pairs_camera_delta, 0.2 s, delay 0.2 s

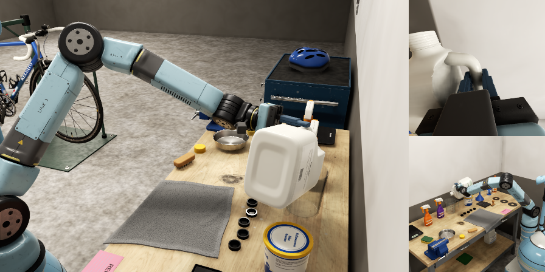R 252 -13 893, 80 25 -54, 14 -96 -25, 24. Camera 695, -2 -90 -44

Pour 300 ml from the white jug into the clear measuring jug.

position x=+0 y=-1 z=+0 rotation rx=-1.2 ry=-0.2 rz=+0.6 grip=-24
